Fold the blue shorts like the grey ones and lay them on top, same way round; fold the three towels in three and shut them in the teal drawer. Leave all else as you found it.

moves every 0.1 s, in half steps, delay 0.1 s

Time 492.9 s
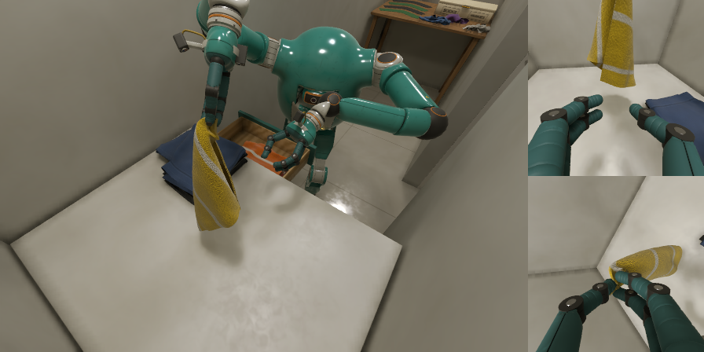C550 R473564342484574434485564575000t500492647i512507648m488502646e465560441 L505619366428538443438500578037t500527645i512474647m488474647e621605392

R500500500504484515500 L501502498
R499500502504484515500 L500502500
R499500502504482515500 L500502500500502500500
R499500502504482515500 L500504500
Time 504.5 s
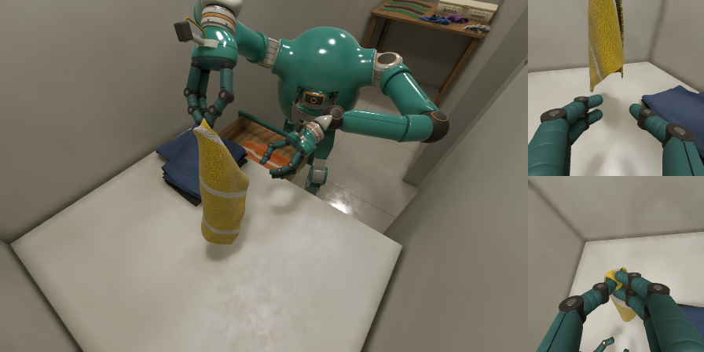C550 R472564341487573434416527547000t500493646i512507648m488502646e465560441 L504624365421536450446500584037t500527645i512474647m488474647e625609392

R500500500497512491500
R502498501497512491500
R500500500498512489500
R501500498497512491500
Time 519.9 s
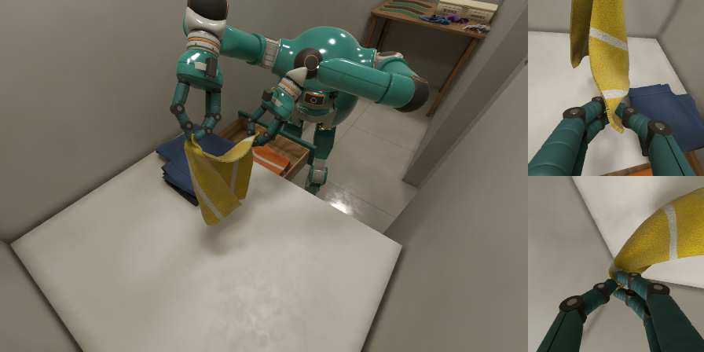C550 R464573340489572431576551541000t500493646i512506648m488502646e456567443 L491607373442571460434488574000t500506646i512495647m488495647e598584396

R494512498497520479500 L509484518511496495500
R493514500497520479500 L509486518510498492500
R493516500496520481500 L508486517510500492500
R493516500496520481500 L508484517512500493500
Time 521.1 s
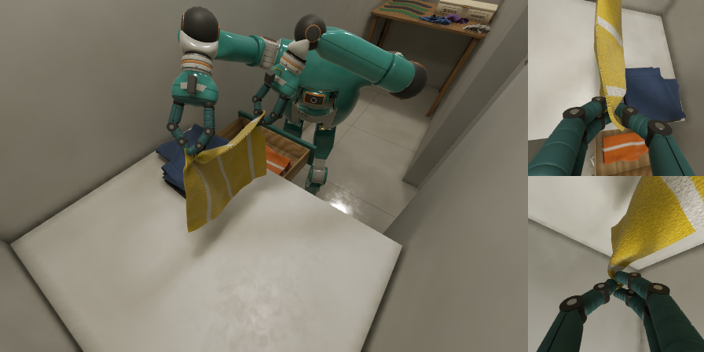C550 R460583340491572432600509496000t500494646i512506648m488502646e450573445 L497598385454585477429480568000t500506646i512495647m488495647e593575399

R496514502496520481500 L504494512509498494500
R496514502498520482500 L505496511508498496500
R496512502498518482500 L504496512505498496500
R497512501497518483500 L504496512505498496500
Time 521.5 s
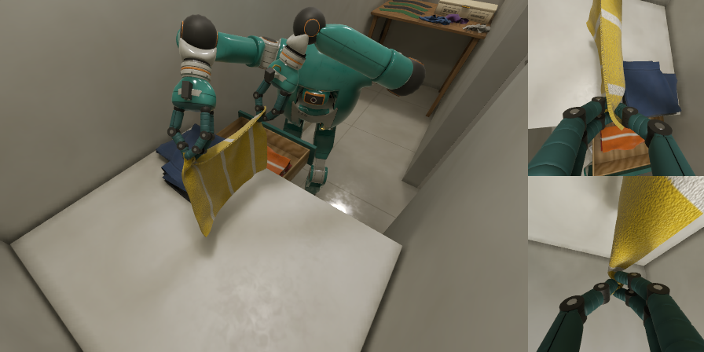C550 R459586340491572432598492479000t500494646i512506648m488502646e448575446 L498597388458589482427479565000t500506646i512495647m488495647e592574400

R496512502497518483500t500514493 L502496511505498496500
R494512501497518483500e495500504 L502496508505498496500
R497510501497518483500e497496505 L502496508505498496500
R499510502497518483500e496502502 L503496509506500499500
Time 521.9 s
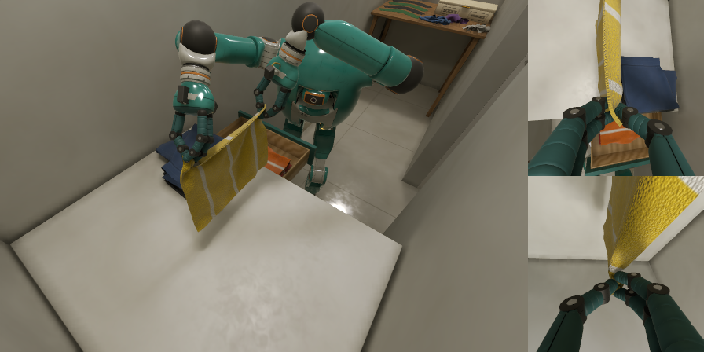C550 R458589341491572431593481468000t500494646i512506648m488502646e447575447 L498596390460590484426478564000t500506646i512495647m488495647e590573401

R497510501499516484500 L503496509504500498500
R496510499499516484500 L502498508505498496500
R497510501497516483500 L499498509505498496500
R496510502497516486500 L500498510505498496500
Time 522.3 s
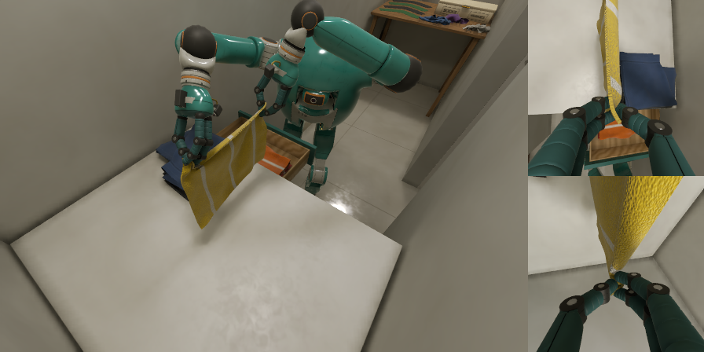C550 R458591341491572432585470456000t500494646i512506647m488502646e446576447 L499596392462592487425478562000t500506646i512495647m488495647e589572402

R496508502497516486500t500515492i500486494m500490495 L502498508
R497508501497516486500t500518490i500483492m500488494 L501500506504500498500
R498508499497514486500t500521488i500481491m500486492 L501500506504500498500
R498508499498512489500t500523486i500479490m500484491 L501498506504498498500
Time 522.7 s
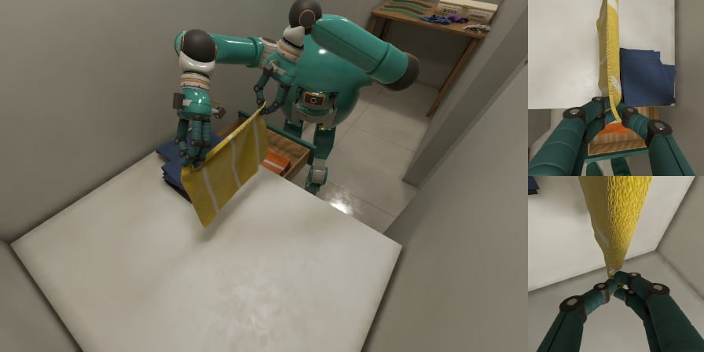C550 R457593341490572432575460447000t500494646i512506647m488502646e445577448 L499596393464593490424477561000t500506646i512495647m488495647e588572402

R497506501499508494500t500525484i500478488m500482490 L499498504
Rt500528482i500476487m500480488
hold
hold
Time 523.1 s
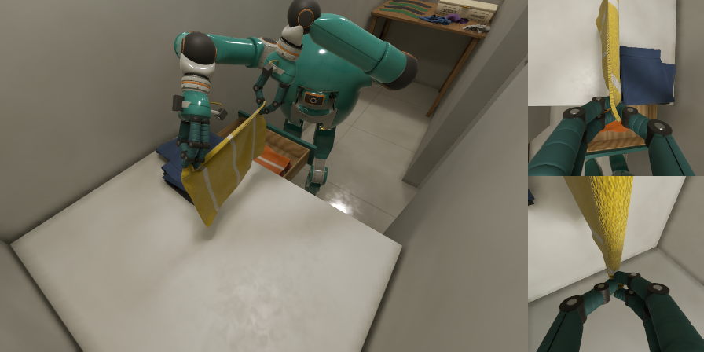C550 R457594342490572432571457444000t500494646i512505647m488501646e445578448 L499595394465593491423477560000t500506646i512495647m488495647e587572403

hold
hold
hold
hold
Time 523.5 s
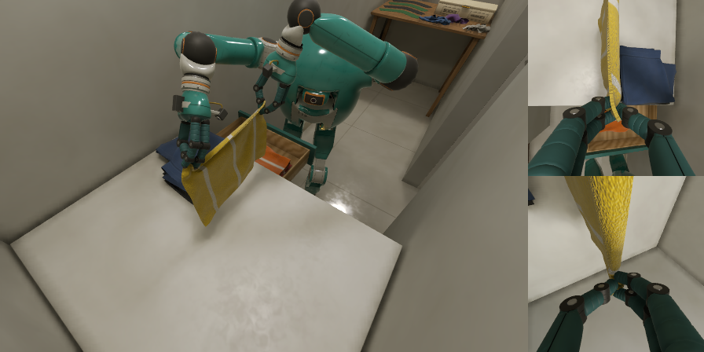C550 R457594342490572432571457444000t500494646i512505647m488501646e445578448 L499595394465593491423477560000t500506646i512495647m488495647e587572403

hold
hold
hold
hold
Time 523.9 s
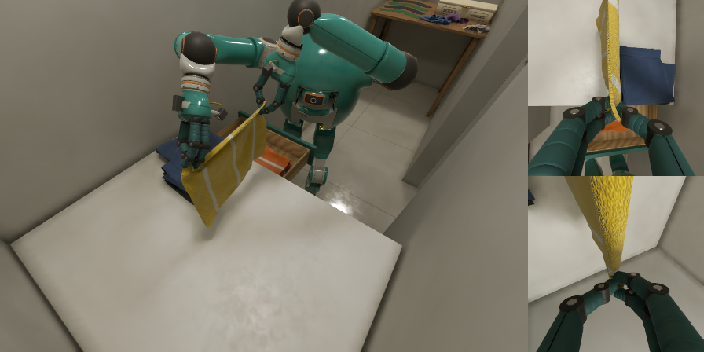C550 R457594342490572432571457444000t500494646i512505647m488501646e445578448 L499595394465593491423477560000t500506646i512495647m488495647e587572403

R499500497
hold
hold
hold
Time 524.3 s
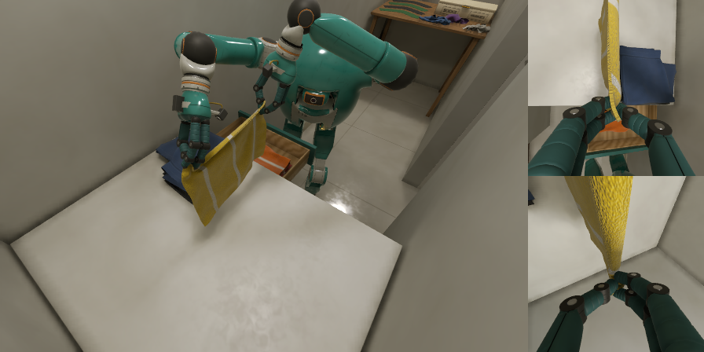C550 R457594341490572432571457444000t500494646i512505647m488501646e445578448 L499595394465593491423477560000t500506646i512495647m488495647e587572403

hold
hold
R501508503499498502500 L501510503501502498500
R501518506501496503500 L499518504
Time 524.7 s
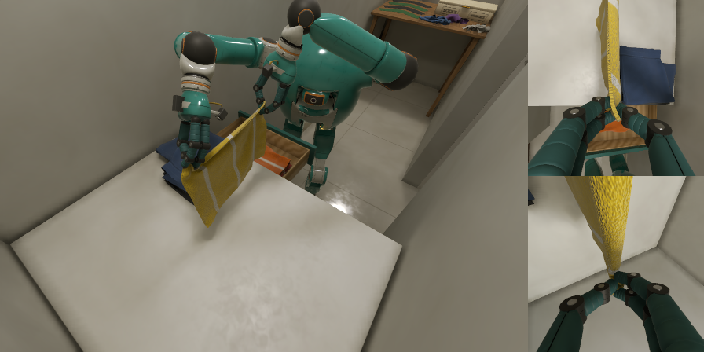C550 R457594341490572432571457444000t500494646i512505647m488501646e444578448 L499595394465593491423477560000t500506646i512495647m488495647e587572403

R501522506499496504500 L498522503
R501522506499496504500 L499522502503500499500
R501522506499496504500 L501522503
R502522504499496504500 L499522502501502498500
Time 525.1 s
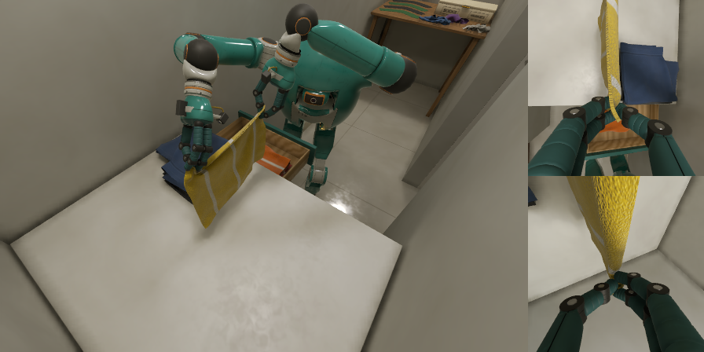C550 R458598343490572431573459446000t500494646i512505647m488501646e442580450 L498600394466594492423477560000t500506646i512495647m488495647e588575401

R501522503501496506500t500525484i500478488m500482490 L500522500501502498500
R500524500t500520489i500482492m500486493 L500522500
R504524498501496503500t500514493i500487495m500491496 L505522496501500498500
R506524495 L507524493
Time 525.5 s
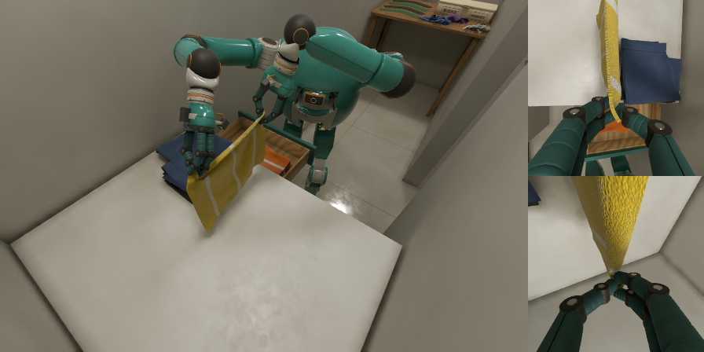C550 R458604343490572431576461448000t500494646i512506647m488502646e441582451 L498605395466594493424477561000t500506646i512495647m488495647e588578400

R510524492499496502500i500487494 L510524492502500501500
R511524491499496502500 L511522491
R512522489 L512522489503500499500
R514522490500498500500 L514522490503502499500
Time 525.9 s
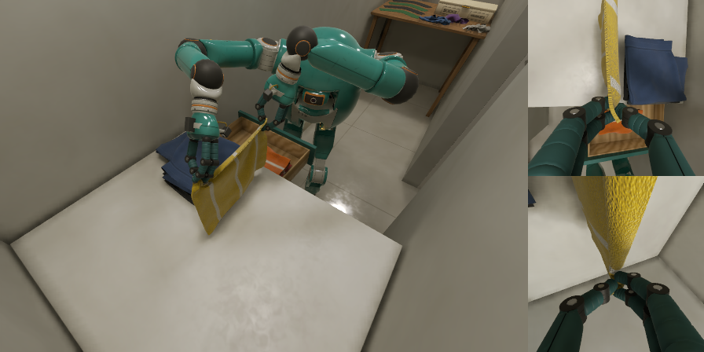C550 R460609342491571431578462450000t500494646i512506647m488502646e441584449 L501610393466594494424476560000t500506646i512495647m488495647e591581398

R515522489499496502500 L515520489504502501500
R516520487 L516518487
R517518485 L516518487504500501500
R517518485500498500500e511500488 L517520485
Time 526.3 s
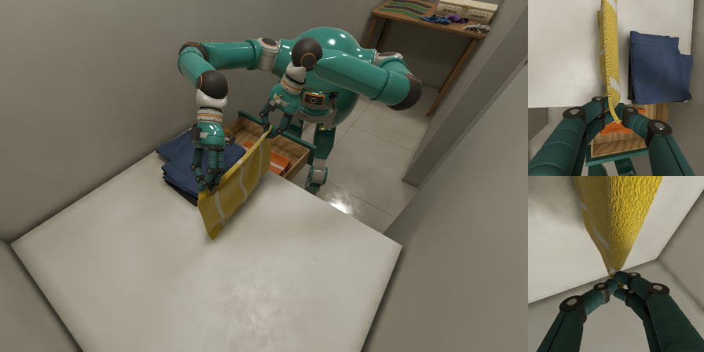C550 R463613339491571430579462452000t500494646i512506647m488502646e443586447 L504615390466594497424475560000t500506646i512495647m488495647e595585396

R519520486499498502500 L518520484503500499500
R517518485497498501500 L518520484504502501500
R517522485 L519520486504502501500
R517520485499498502500 L517520485504500501500
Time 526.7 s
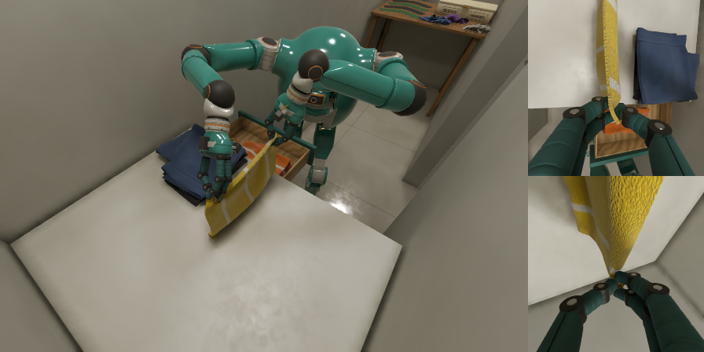C550 R467617336492571430580462453000t500494646i512506647m488502646e445587444 L508619387466594501425472560000t500506646i512495647m488495647e600588394

R516522487499498502500 L516522487504500501500
R516522487 L517522485503500502500
R518522488 L517522485503500502500
R519522486500498500500 L519522486503502502500
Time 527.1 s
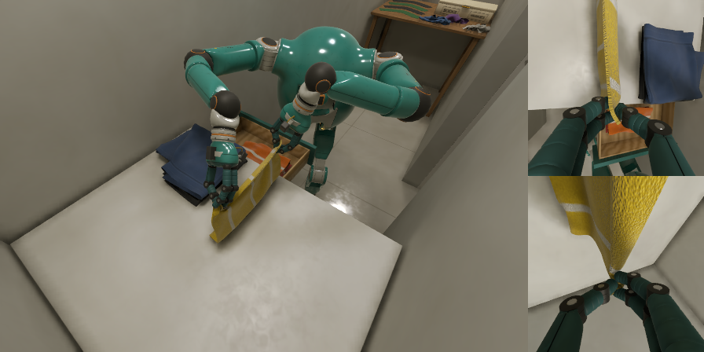C550 R471622333492570429580462454000t500494646i512506647m488502646e447590441 L512624384465593503425470559000t500506646i512495647m488495647e604592393

R517522485 L519522486503502502500
R515522486499498502500 L517520485506500502500
R516524487 L516522487506500502500
R516524487498498499500 L517522485503500502500
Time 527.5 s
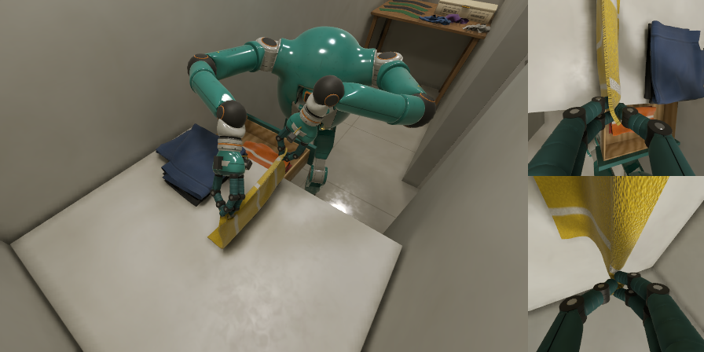C550 R475627330493570429581463455000t500494646i512506647m488502646e450592438 L516629381463593507426466558000t500506646i512495647m488495647e608596392

R519522486 L517522485503500502500
R519520486499498502500 L517522485503502502500
R516522487499498502500 L517522485503502502500
R516524487 L517522485503500502500
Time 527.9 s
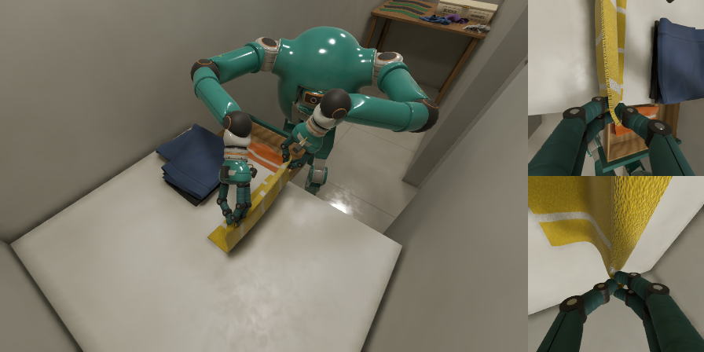C550 R479632327494570428582463457000t500494646i512506647m488502646e453595436 L520634378462592509427464558000t500506646i512495647m488495647e612600392

R516522487 L517522485504500501500
R519520486500498500500 L516522487504500501500
R516520487 L518522488503500502500
R517522485497498501500 L517522485503502502500
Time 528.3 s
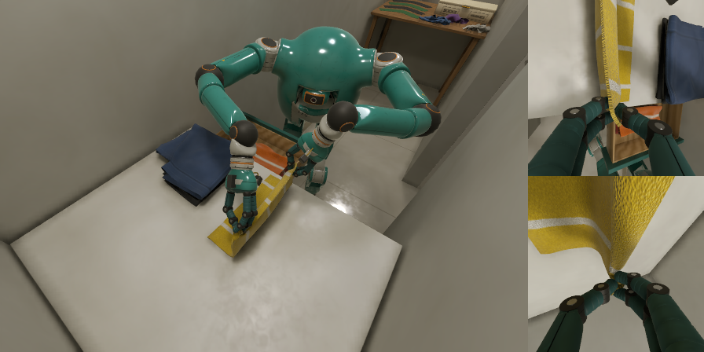C550 R483637324495570428582462458000t500494646i512506647m488502646e457598433 L523639375461591512428461557000t500506646i512495647m488495647e616604391

R516522487 L517522485504502501500
R518522488 L516522487504500501500
R516520487500498500500 L516520487503500502500
R516520487e518506488 L517520485503502502500
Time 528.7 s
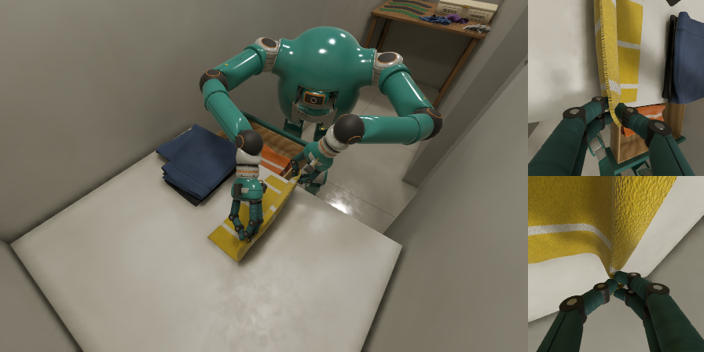C550 R487642321495569428583462459000t500494646i512506647m488502646e460601430 L527644372459590515429458556000t500506646i512495647m488495647e619607392

R516520487e518502491 L517520485503502502500
R516520487498500499500e518512488 L516520487503500502500
R515520489e516514491 L516518487503500502500
R515522489500498500500 L515520489506500502500
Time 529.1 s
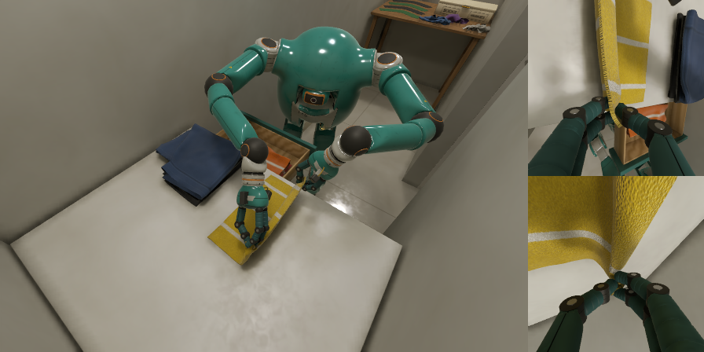C550 R490646318496569427583462459000t500494646i512506647m488502646e464603428 L531648369458589518430456556000t500506646i512495647m488495647e621610392

R513516487 L515518489
R515520489 L515522489503502502500
R514518490497500501500 L513520487503502502500
R514520490 L515520489504500501500
